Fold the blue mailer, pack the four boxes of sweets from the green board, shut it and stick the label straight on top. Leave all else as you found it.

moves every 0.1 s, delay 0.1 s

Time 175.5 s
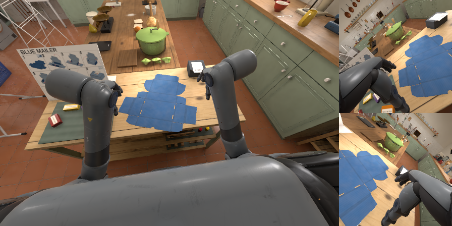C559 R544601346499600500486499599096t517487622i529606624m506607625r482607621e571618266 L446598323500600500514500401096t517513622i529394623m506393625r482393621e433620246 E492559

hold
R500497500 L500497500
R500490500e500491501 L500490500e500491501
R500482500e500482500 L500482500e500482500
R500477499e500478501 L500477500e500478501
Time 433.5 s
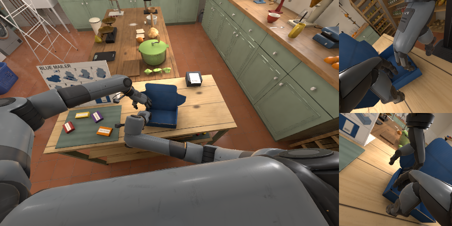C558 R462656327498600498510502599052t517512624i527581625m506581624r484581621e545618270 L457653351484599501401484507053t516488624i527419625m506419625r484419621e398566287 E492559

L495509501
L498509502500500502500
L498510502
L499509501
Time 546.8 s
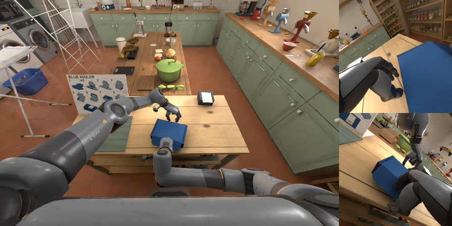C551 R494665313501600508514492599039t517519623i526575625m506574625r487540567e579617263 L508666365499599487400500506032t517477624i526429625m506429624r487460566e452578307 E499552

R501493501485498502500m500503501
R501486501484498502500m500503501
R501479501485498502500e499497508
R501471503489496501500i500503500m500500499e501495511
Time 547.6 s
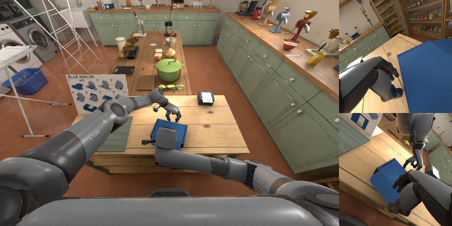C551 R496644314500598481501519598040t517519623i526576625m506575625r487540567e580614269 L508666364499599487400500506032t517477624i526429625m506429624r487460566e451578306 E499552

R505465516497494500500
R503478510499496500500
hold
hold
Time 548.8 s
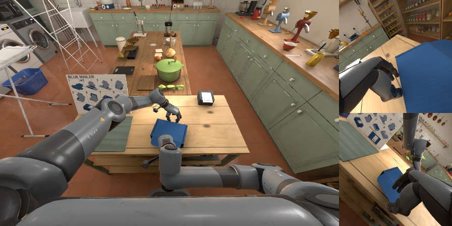C551 R493649301498599513482487598040t517519623i526575625m506575625r487540567e588613264 L508666363499599487400500509032t517477624i526429625m506429624r487460566e450577307 E499552

R498538490518498503500e507502487
R499539494518499503500e502503489
R499540495519500504500e497504491
R500538497518500504500e493505494
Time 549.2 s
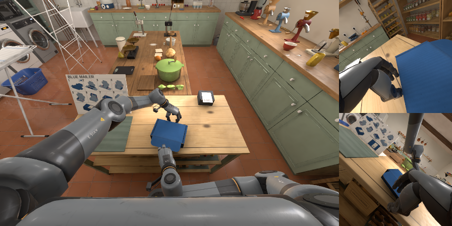C551 R492663299494593536483463591040t517519623i526575625m506575625r487540567e589614259 L508666363499599487400500509032t517477624i526429625m506429624r487460566e450577307 E499552

R502531504515499503500
R503522511511499503500
R502512510506499502500
hold
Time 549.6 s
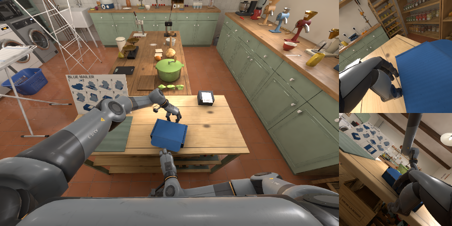C551 R493673302490585552484447583039t517519623i526575625m506574625r487540567e587615258 L508666363499599487400500509032t517477624i526429625m506429624r487460566e450577307 E499552

hold
Rm500501500
hold
R501500503m500501500
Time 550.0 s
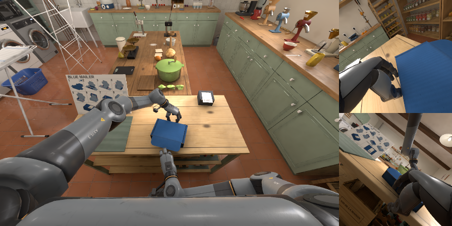C551 R493673303490585552483447583039t517519623i526575625m506574624r487540567e587615259 L509666363499599487400500509032t517477624i526429625m506429624r487460566e450577307 E499552

R502499505m500502500
R502496506498501499500
R502493506496501499500
R502491507495500499500m500505501 Li500501500
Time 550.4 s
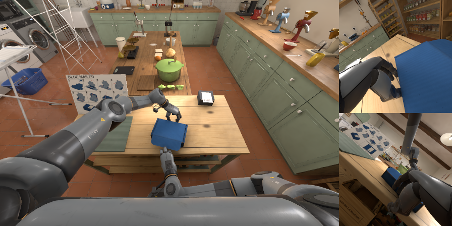C551 R493671304491587549483450585038t517519623i526575625m506571624r487540567e588615259 L509666363499599487400500509032t515477623i526429625m506429624r487460566e450577307 E499552

R503490508495500499500 Lt502500500
R503489509494501499500m500507501
R503487510492501499500m500508502
R504486510492501498500m500509502 Lt503500501
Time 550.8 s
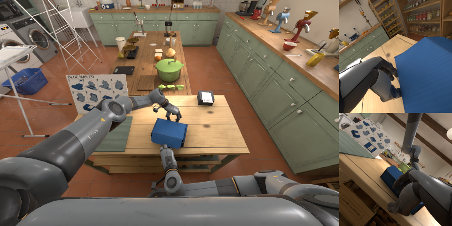C551 R494666306492591540483459590038t517519623i526575625m506571624r487540567e590613260 L509666363499599487400500508031t515477623i526429625m506429624r487460566e450577307 E499552

R504488509493500498500m500510502
R502492507495500499500m500509501 Lt504500501
Rm500509501 L500501497t504500500
hold
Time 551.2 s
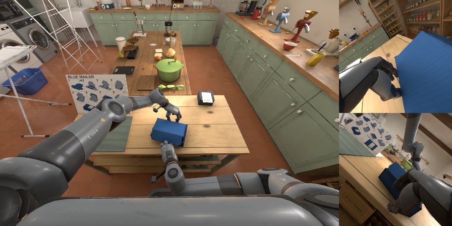C551 R495664308493593535482464592040t517519623i526575625m506575625r487540567e592612261 L508666363499599487400500509032t516477624i526429625m506429624r487460566e450577307 E499552

hold
Lt504500500
hold
R501499505499501500500m500505501e501498506
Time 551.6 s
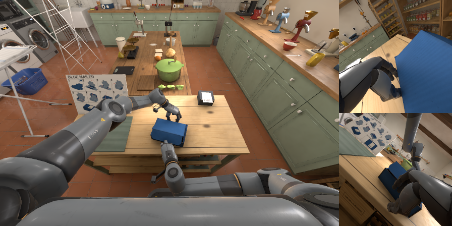C551 R495664308493593535482464592040t517519623i526575625m506576625r487540567e592612261 L508666363499599487400500509032t516477624i526429625m506429624r487460566e450577307 E499552

R503496511497501499500 Lt504500500
R504494516495500499500 Li500501500
R504493518494500499500m500504500 Lt505500500
R504493518495501499500m500503500
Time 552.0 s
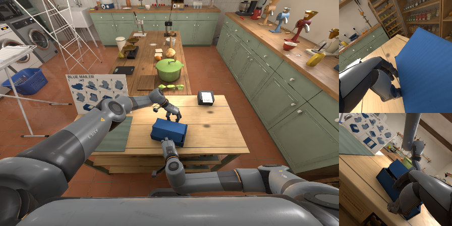C551 R496661314495596529482471594040t517519623i526575625m506577625r487540567e592610265 L508666363499599487400500509032t517478624i526430625m506429624r487460566e450577307 E499552

R504494518495500499500
R504496518495500499500
R505496518495500499500m500503501 Li500499500
R505497515496500499500m500502501e502493510
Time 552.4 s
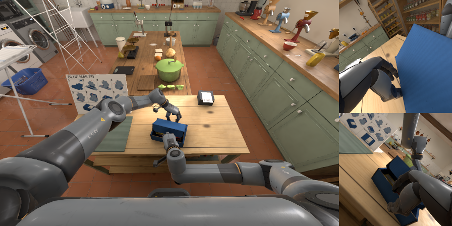C551 R498660320496597523482477596040t517519623i526575625m506577625r487540567e593608268 L508666363499599487400500509032t518478624i526430625m506429624r487460566e450577307 E499552

R503498508 Lt503499500
hold
Rm500500499
hold
Rm500500499
R499498497498501500500
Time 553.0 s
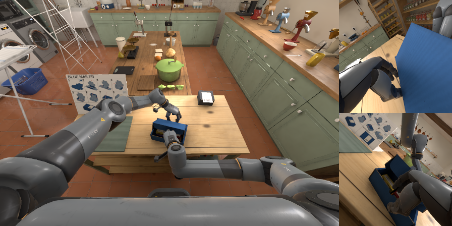C551 R498659322496598522481478596040t517519623i526575625m506576625r487540567e594607270 L508666363499599487400500509032t517477624i526429625m506429624r487460566e450577307 E499552

R496493487496501500500m500501500 Lt502499500
R494487479494500499500m500501500
R493481477493500499500m500501500
R493477478492500498500
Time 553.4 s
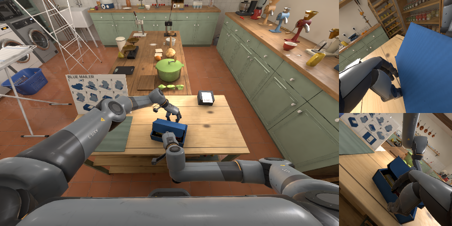C551 R496654314497599515482485597040t517519623i526575625m506575624r487540567e592608268 L508666363499599487400500509032t518477624i526429625m506429624r487460566e450577307 E499552

R494475480490500498500e492501506
R495478484491500498500m500500501 Lt501498499
R497489491m500499500
R499497497
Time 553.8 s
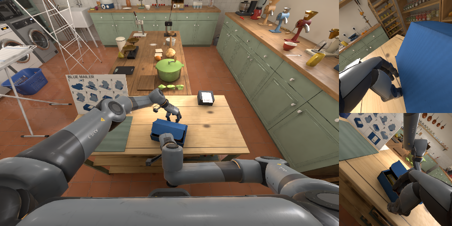C551 R495646307499600504482496598040t517519623i526575625m506576625r487540567e590609270 L509666363499599486400500509030t518476623i526429625m506429624r487460566e450577307 E499552

hold
Lt500500501
R500499501503500501500
R500496502510500502500 Lt499500501
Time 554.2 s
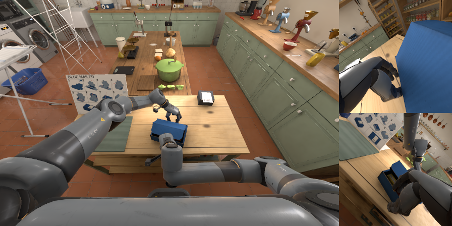C551 R495646308499600506482494598040t517519623i526575625m506575624r487540567e590609270 L509666363499599486400500509031t518476624i526429625m506429624r487460566e450577307 E499552

R501495503516500503500 Lt499501500
R502495503517500503500
R503494506517500503500
R503493511518499503500e508494502
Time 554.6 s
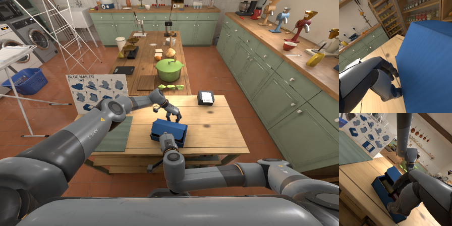C551 R495643310495595530483470594040t517519623i526575625m506575624r487540567e593608268 L509666363499599487400500509031t517477624i526429625m506429624r487460566e450577307 E499552

R505492518518499503500e509491505
R507490525517500503500e509490506
R509490530516500503500e509489507
R510490532516500503500e509489508
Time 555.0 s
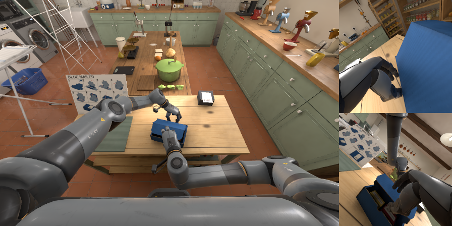C551 R498639321491584553484446583040t517519623i526575625m506575624r487540567e596604271 L509666363499599487400500509031t517477624i526429625m506429624r487460566e450577307 E499552

R508496526515500503500
R504506513512499503500
R503514504510499502500
R502517501509500501500
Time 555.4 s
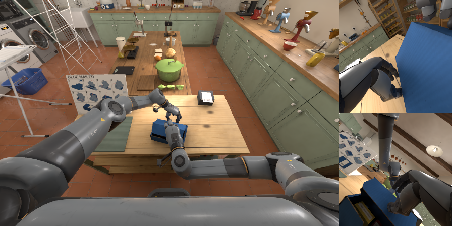C551 R500640329487571569486429570039t517519623i526575625m506575624r487540567e598603271 L509666363499599487400500509031t517477624i526429625m506429624r487460566e450577307 E499552

R502517502508500501500
R502516504506500501500
R502515505503502501500t499499500
R502514505499505500500
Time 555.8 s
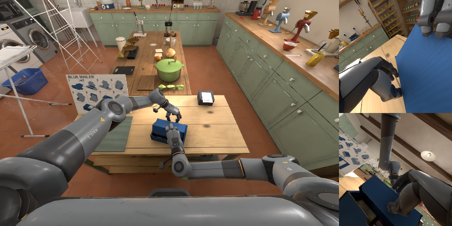C551 R501647330488566574489425565040t517519623i526575625m506575624r487540567e595605270 L508666363499599487400500509031t517477624i526429625m506429624r487460566e450577307 E499552

R501513503496508500500
R500513502494511499500t499500501e484513496
R500512501491512499500e483512496
R500510502488510500500
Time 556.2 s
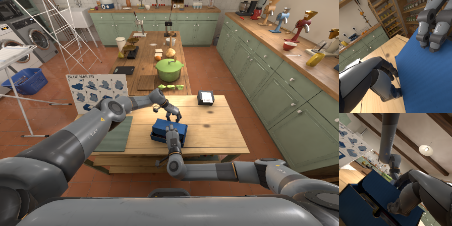C551 R501652331498572569498431572041t517518624i526575625m506575624r487540567e589610268 L509666363499599487400500509032t517477624i526429625m506429624r487460566e450577307 E499552

R500508502486508501500
R501506503485507501500
R501506503484506500500t499502499i500499499
R501507503484506501500i500498499
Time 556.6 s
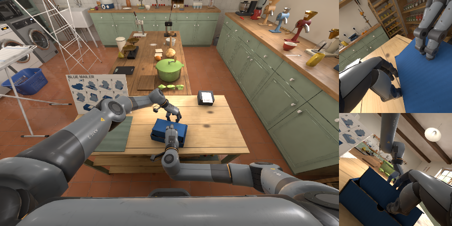C551 R502655331504587548508452587043t516516624i526576624m506575624r487540567e585613266 L509666363499599487400500509031t516477624i526429625m506429624r487460566e450577307 E499552

R501506502487505501500t499504499
Rt501506499m500498500
R501502501t501510499i500498500m500496499r500500498 Lt501500500
Rr500500497
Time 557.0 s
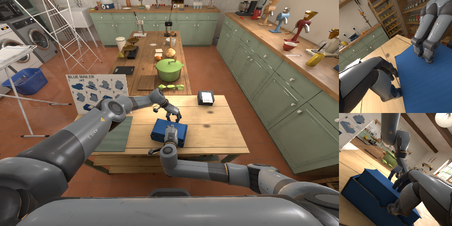C551 R502657331505591541511459591043t516516624i526575624m506576624r487540566e584614266 L509666363499599487400500509031t516477624i526429625m506429624r487460566e450577307 E499552

Rt501509499
Rr500500498
hold
R502501497497500500500
R503501491493500500500e504499499
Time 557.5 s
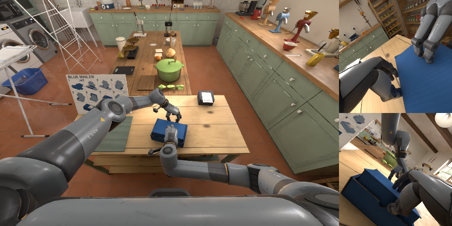C551 R502657331505592539511460591041t517518624i526575624m506576624r487540563e584614265 L509666363499599487400500509031t517477624i526429625m506429624r487460566e450577307 E499552

R503504489491500501500t500506499
R501508491491500502500t500504499i500498500m500497500r500501499
R500510494493500501500t500495501i500501501m500501501r500500504
R499510497
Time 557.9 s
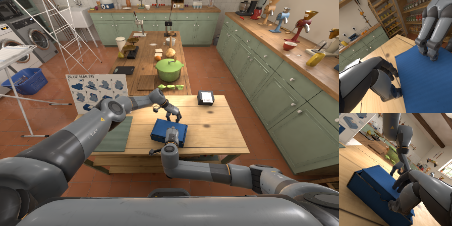C551 R503659327503596529512471595033t517524623i526574624m506574624r487541563e585614264 L508666363499599487400500509031t517477624i526429625m506429624r487460566e450577307 E499552

R499509499
R500509500
R499507500 L499500500
hold
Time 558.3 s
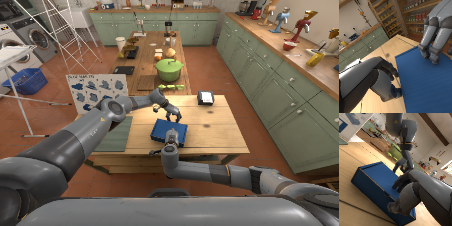C551 R502662327504596528512472595040t517519624i526575625m506575624r487540567e584615264 L508666363499599487400500509031t517477624i526429625m506429624r487460566e450577307 E499552

R499495500 L500496503
R499481501e502497504 L501490507
R500477501m500499500e503496505 L502486509
R500487500 L503485508
